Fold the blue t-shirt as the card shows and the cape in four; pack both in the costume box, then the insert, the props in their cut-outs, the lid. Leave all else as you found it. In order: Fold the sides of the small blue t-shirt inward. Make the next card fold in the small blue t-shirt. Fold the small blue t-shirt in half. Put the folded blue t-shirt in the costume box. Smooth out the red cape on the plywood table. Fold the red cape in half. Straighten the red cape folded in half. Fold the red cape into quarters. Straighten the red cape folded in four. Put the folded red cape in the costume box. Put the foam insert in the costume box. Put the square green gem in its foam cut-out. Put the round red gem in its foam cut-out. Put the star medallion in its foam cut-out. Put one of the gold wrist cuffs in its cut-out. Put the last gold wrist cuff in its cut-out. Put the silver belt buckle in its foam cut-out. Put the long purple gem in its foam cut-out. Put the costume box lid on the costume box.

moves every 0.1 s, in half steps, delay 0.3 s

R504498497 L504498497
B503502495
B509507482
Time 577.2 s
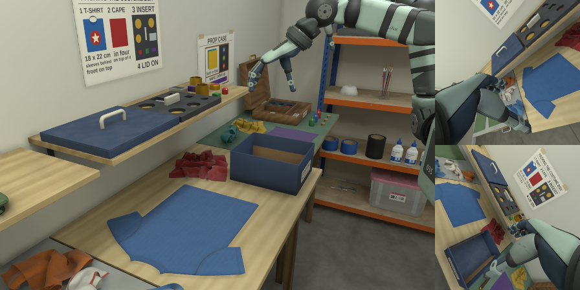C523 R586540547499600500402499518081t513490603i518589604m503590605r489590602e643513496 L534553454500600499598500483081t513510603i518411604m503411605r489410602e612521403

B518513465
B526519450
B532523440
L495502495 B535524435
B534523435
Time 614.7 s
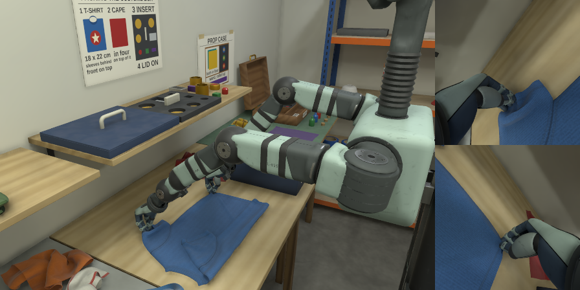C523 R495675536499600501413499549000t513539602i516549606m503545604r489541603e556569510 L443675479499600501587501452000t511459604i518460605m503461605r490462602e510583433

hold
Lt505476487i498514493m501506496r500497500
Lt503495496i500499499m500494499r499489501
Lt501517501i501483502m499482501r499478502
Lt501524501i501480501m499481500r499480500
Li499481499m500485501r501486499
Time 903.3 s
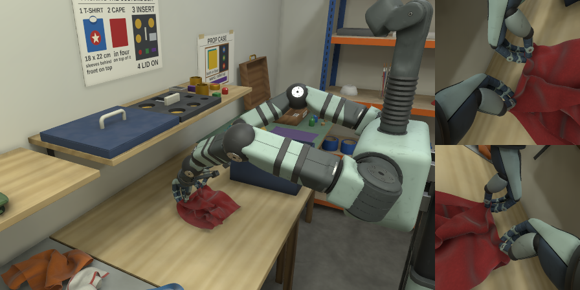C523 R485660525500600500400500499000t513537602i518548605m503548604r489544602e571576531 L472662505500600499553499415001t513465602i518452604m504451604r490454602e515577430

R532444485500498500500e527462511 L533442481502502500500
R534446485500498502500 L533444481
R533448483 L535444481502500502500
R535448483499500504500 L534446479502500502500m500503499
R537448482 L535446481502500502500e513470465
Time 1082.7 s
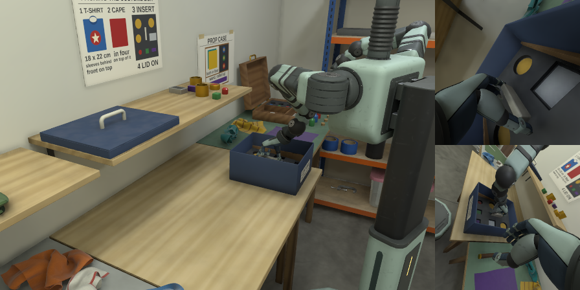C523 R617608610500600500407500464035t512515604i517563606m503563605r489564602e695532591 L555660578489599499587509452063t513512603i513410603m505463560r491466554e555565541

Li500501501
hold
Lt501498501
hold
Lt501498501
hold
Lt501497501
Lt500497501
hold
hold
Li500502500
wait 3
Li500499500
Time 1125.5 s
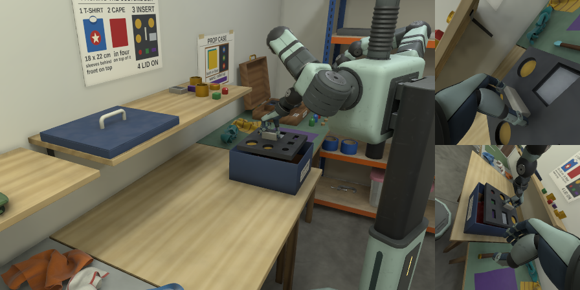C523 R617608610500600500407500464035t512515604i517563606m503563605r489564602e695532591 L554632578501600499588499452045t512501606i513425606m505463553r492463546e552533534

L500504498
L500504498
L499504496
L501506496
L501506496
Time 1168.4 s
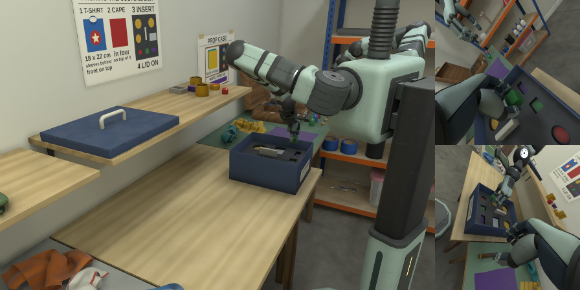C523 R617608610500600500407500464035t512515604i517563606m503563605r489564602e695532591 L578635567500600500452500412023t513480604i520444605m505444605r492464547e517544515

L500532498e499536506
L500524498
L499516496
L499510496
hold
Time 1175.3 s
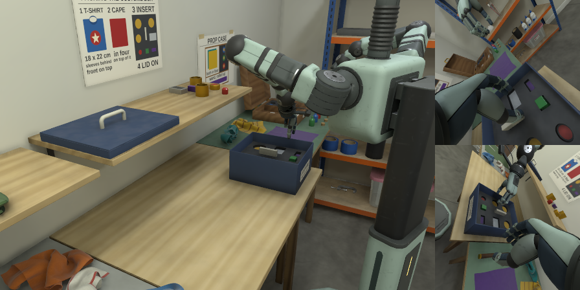C523 R617608610500600500407500464035t512515604i517563606m503563605r489564602e695532591 L573623568500600500465500406044t513489604i520432605m505433605r492466555e517535510

L455426517500488500500
L451428518500486500500
L447432521500486500500e498478468
L444434524500488500500
L440438524500488500500
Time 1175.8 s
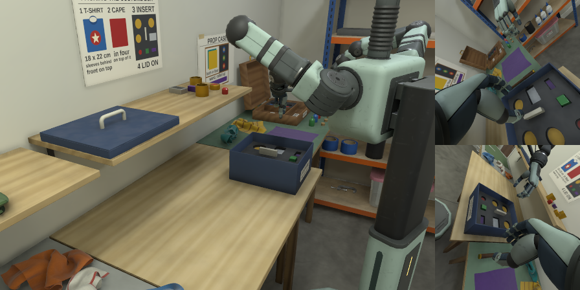C523 R617608610500600500407500464035t512515604i517563606m503563605r489564602e695532591 L561603573500600500477500403044t513489604i520432605m505433605r492466555e517522500

L440442524500488502500
L440448524500486502500
L438452525500486500500
L434458528502486500500
L430460528502486500500
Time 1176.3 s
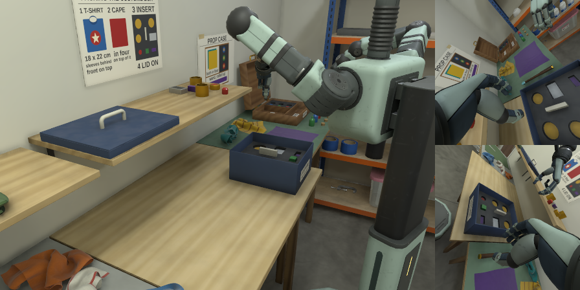C523 R617608610500600500407500464035t512515604i517563606m503563605r489564602e695532591 L545587580500600500489500401044t513489604i520432605m505433605r492466555e518517494

L428464529500486500500
L426470529500486502500
L431482530500488502500
L437492529500488500500e502518532
L444504526500490500500
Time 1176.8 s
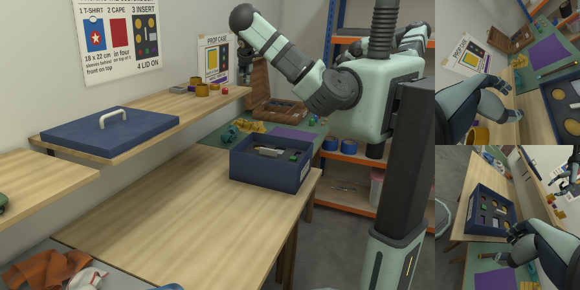C523 R617608610500600500407500464035t512515604i517563606m503563605r489564602e695532591 L528578588500600500501500400044t513489604i520432605m505433605r492466555e519516494

L453510522500494502500
L462512516502496502500
L472510512502496500500
L481508508
L489506504
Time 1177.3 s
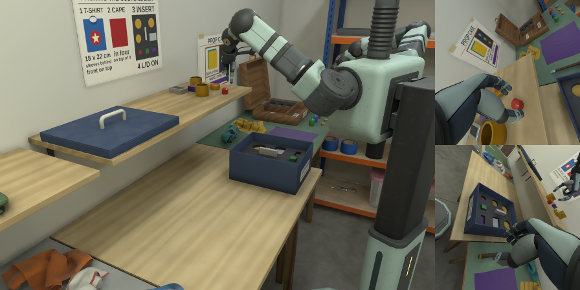C523 R617608610500600500407500464035t512515604i517563606m503563605r489564602e695532591 L512578597500600500510500400044t513489604i520432605m505433605r492466555e520520503

hold
hold
hold
hold
hold
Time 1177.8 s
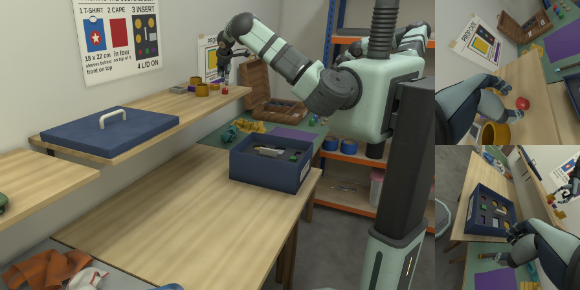C523 R617608610500600500407500464035t512515604i517563606m503563605r489564602e695532591 L509579599500600500511500401044t513489604i520432605m505433605r492466555e521522505

hold
L501498496
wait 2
L499498494
hold
L499500496
L498502498
L498506500
L498508500
L496508499
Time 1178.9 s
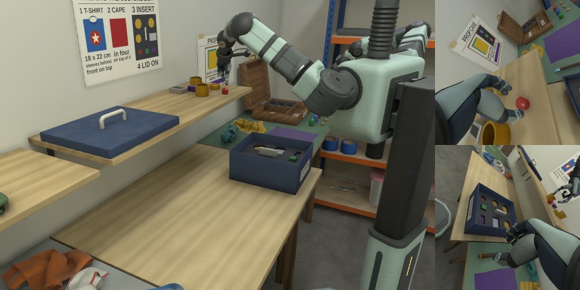C523 R617608610500600500407500464035t512515604i517563606m503563605r489564602e695532591 L509579599500600500511500401044t513489604i520432605m505433605r492466555e521522505

L495508497
L499510496
L501512496
L499510496
L499510496
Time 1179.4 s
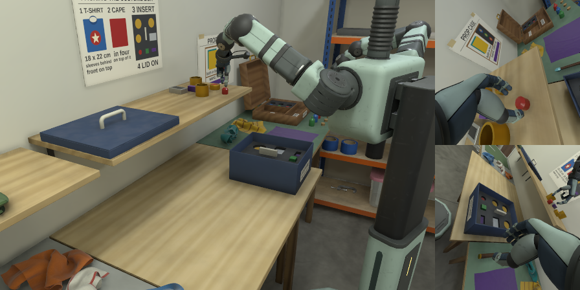C523 R617608610500600500407500464035t512515604i517563606m503563605r489564602e695532591 L508581599500600500511500401044t513489604i520432605m505433605r492466555e520523505

L499510496
L499510496
L499510496
L499510496
L501510496
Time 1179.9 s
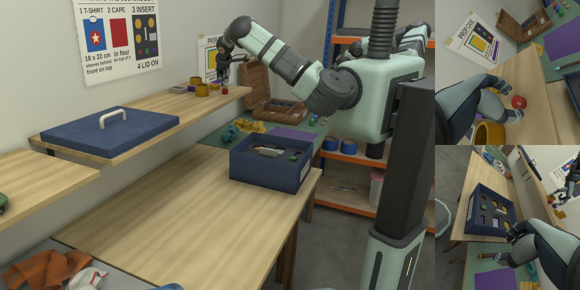C523 R617608610500600500407500464035t512515604i517563606m503563605r489564602e695532591 L508585599500600500511500401044t513489604i520432605m505433605r492466555e519525506

L501510496
L499506496
L499502496
L499500496
hold
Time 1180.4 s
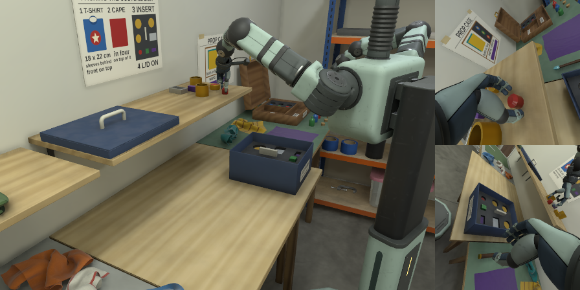C523 R617608610500600500407500464035t512515604i517563606m503563605r489564602e695532591 L508588599500600500511500401044t513489604i520432605m505433605r492466555e519526506

hold
Lt500499500i500501500m500501500
Lt500495500i500505500m500504500
Lm500505500
Lt500495500i500505500m500505500
Lt500496500i500504500m500505500
Lt500496500i500504500m500505500
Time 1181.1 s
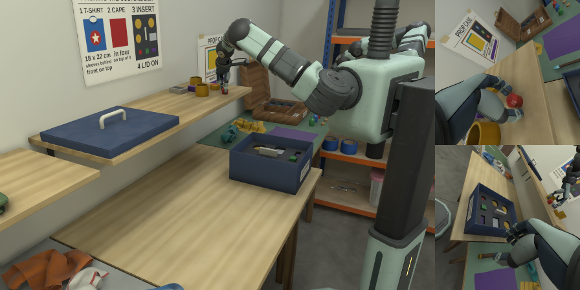C523 R617608610500600500407500464035t512515604i517563606m503563605r489564602e695532591 L508588599500600500511500401039t513487604i520435605m505435605r492466555e519526506

Lt500496500i500504500m500505500
Lt500496500i500504500m500505500
Lt500496500i500504500m500505500
Lt500498500i500504500m500505500
Lt500499500i500499501m500501500
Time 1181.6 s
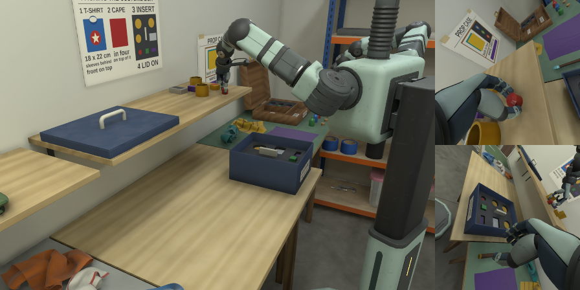C523 R617608610500600500407500464035t512515604i517563606m503563605r489564602e695532591 L508588599500600500511500401026t513481604i520441605m505443605r492466555e519526506

Lt500493499i499501500m500502499
Lt501488497i499503499m500504498r500500498
Lt501486496i499505498m500506497
Lr500500497
Lt500487497i499507498m500508497
Lr500500498
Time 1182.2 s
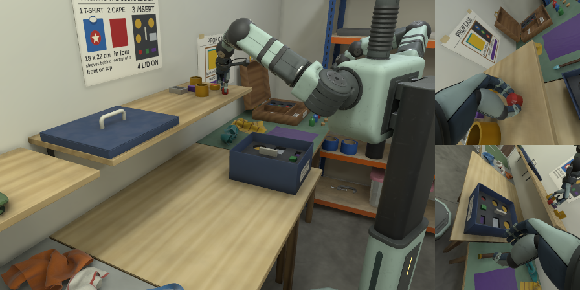C523 R617608610500600500407500464035t512515604i517563606m503563605r489564602e695532591 L508588599500600500511500401022t513478604i520443605m505444605r492466554e519526506

Lr500500498
hold
Li500506499r500500498
L499496496
L499492496r500500498
L501484496
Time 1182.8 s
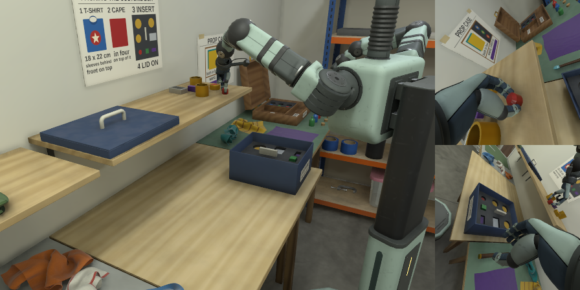C523 R617608610500600500407500464035t512515604i517563606m503563605r489564602e695532591 L508588599500600500511500401022t513478605i520444605m505445605r492466550e519526506

L501478496
L503474495r500499499
L505474495
L509482492
L514492487
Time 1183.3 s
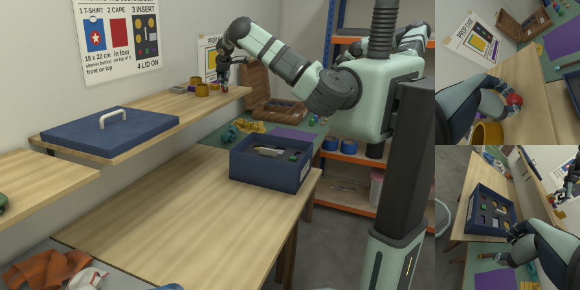C523 R617608610500600500407500464035t512515604i517563606m503563605r489564602e695532591 L508585599500600500511500401021t513478605i520444605m505445605r492466548e519525505

L526498478r499499499
L541498469500498500500
L557498460e492488473
L568496452e492488469
L567498450
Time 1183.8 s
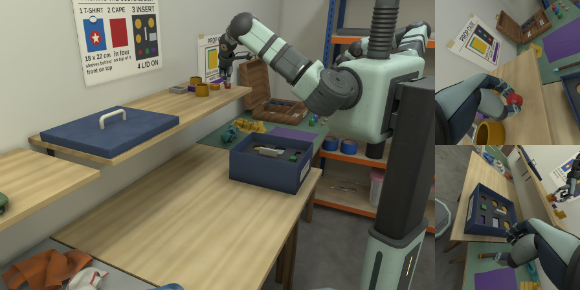C523 R617608610500600500407500464035t512515604i517563606m503563605r489564602e695532591 L513582596500600500511500401021t513478605i520444605m505445605r491464547e519521501

L564498452
L557504458
L551508461
L545516462
L543524463
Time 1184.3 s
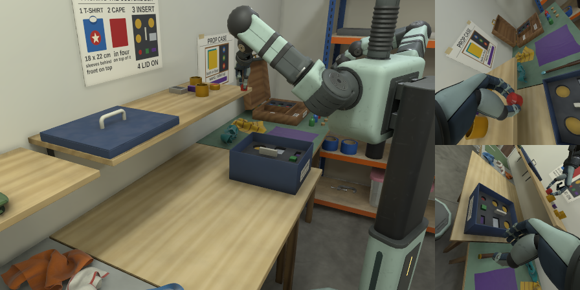C523 R617608610500600500407500464035t512515604i517563606m503563605r489564602e695532591 L530582584499600501512501401021t513478605i520444605m505445605r491464547e518516493

L543534463498502498500
L544540465
L542546465500500500500
L540552465t502486497e495516517
L540556463e494520522
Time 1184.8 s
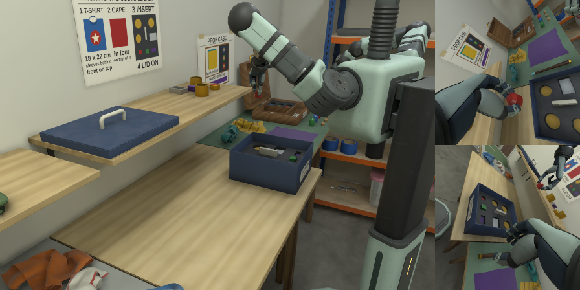C523 R617608610500600500407500464035t512515604i517563606m503563605r489564602e695532591 L543589575500600499511499401021t513478605i520444605m505445605r491464547e518516492

L538556464
L536558464
L536560466
L534558467
L534556467
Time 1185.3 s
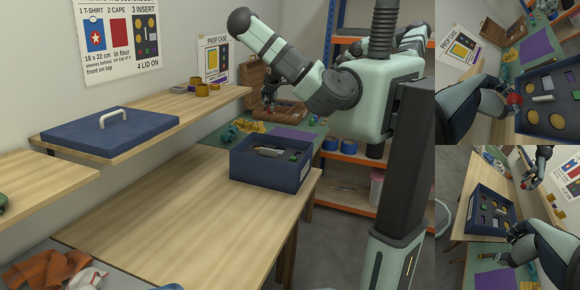C523 R617608610500600500407500464035t512515604i517563606m503563605r489564602e695532591 L554604566500600500512500401021t514478605i520444605m505445605r491464547e518520498

L534554467
L534552465
L534552465e521534553
L534552465e526540556
L528552468
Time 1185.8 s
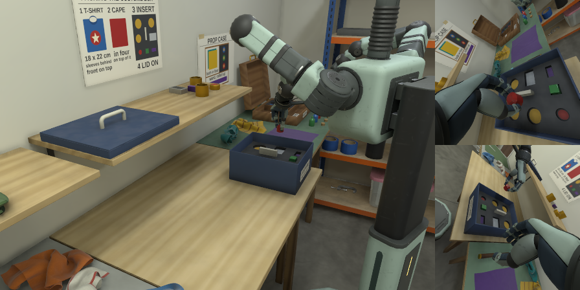C523 R617608610500600500407500464035t512515604i517563606m503563605r489564602e695532591 L563619558500600500512500401021t514478605i520444605m505445605r491464547e522525510

L522550475
L511548485
L503544493
L499538496
L499534496t500486496m500507498
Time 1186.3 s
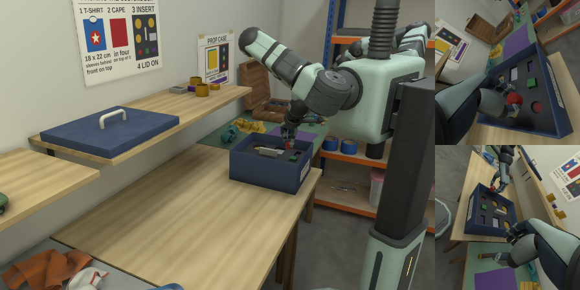C523 R617608610500600500407500464035t512515604i517563606m503563605r489564602e695532591 L571634550500600499511500401021t514478605i520444605m505445605r491464547e529537523

L499528496
L499522496
L502514498
L502508498
hold
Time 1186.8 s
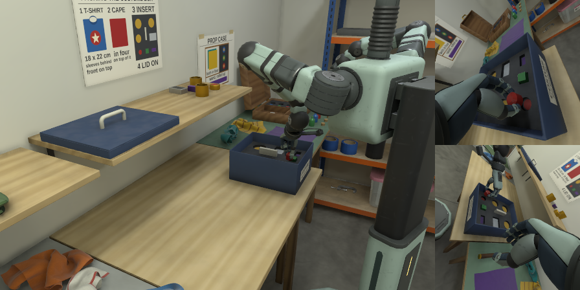C523 R617608610500600500407500464035t512515604i517563606m503563605r489564602e695532591 L570644550500600500512500401021t513478605i520444605m506445605r491464547e527546525

hold
hold
L499500496
L497504496
L497506496
L497508496
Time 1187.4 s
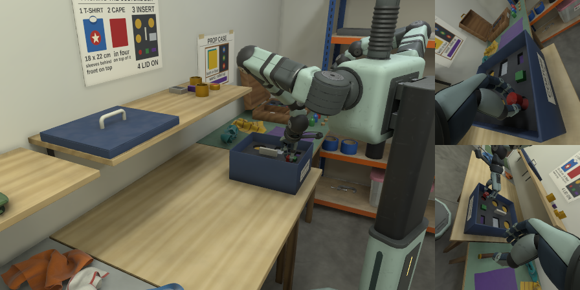C523 R617608610500600500407500464035t512515604i517563606m503563605r489564602e695532591 L571645550500600500512500401021t513478605i521444605m506445606r491464547e526547525

L499508496
L499508496
L501508496
L502508498
L500508498
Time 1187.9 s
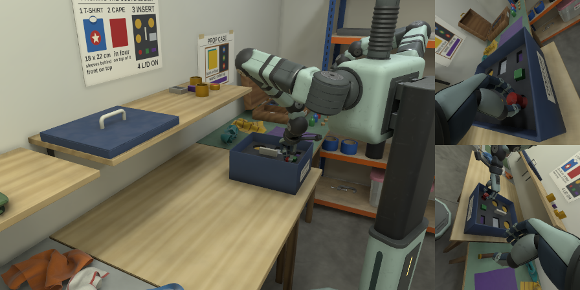C523 R617608610500600500407500464035t512515604i517563606m503563605r489564602e695532591 L570648550500600500512500401021t513478605i521444605m506445606r491464547e525550525

L500508498
L499508496
L501508496
L502508498
L502508498
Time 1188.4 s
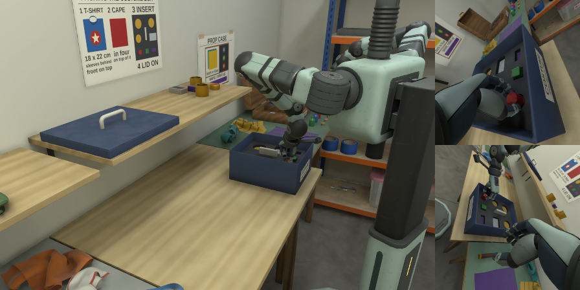C523 R617608610500600500407500464035t512515604i517563606m503563605r489564602e695532591 L570650550500600500512500401021t513478605i521444605m506445606r491464547e525552524

L500506498
L500504498
hold
hold
Lt501489497i499505499m499507498
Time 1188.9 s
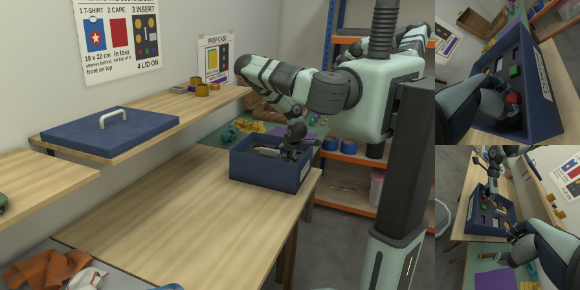C523 R617608610500600500407500464035t512515604i517563606m503563605r489564602e695532591 L570652550500600500512500401021t513478605i521444605m506445606r491464547e524554525

Lt500495499i499502500m500503499
Lt500501500i500499500m501500500
Lm500499500
Li500499500m500499500
Lt500501500i500499500m500499500
Lt500502500i500498500m500498500
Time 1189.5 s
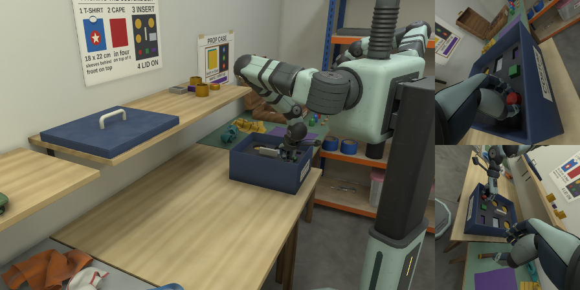C523 R617608610500600500407500464035t512515604i517563606m503563605r489564602e695532591 L570653550500600500512500401024t513480605i520443606m506444606r491464547e524554524

Lt500506500i500494500m500493500r500501502
Lr500501504
Lt500503500i500497500r501501504
Lr501501505
Lr500501505
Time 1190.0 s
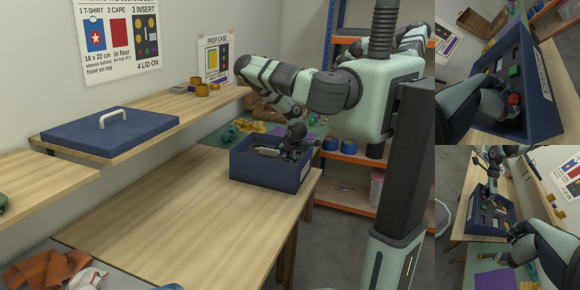C523 R617608610500600500407500464035t512515604i517563606m503563605r489564602e695532591 L570653550500600500512500401032t513483605i520438606m506439606r491465548e524554524

Lr500501504
hold
hold
L501490496e497496496
L501482496i499500500e499488496
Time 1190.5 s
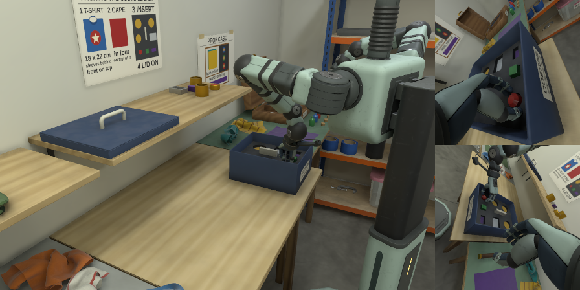C523 R617608610500600500407500464035t512515604i517563606m503563605r489564602e695532591 L570653550500600500512500401036t513485605i520436606m506436606r491466554e524554524

L500476498e502480500
L500472498e504476501
L502468498
L501470496
L501480496
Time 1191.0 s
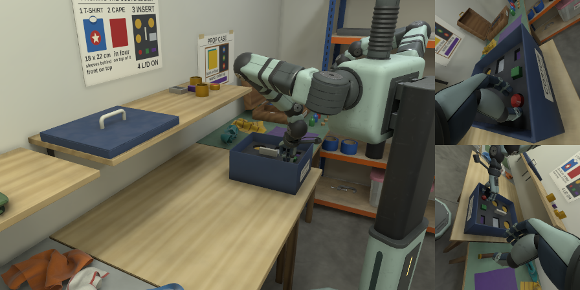C523 R617608610500600500407500464035t512515604i517563606m503563605r489564602e695532591 L570649550500600500512500401036t513485605i520436606m506436606r492467555e525550524

L500492498
hold
hold
hold
hold
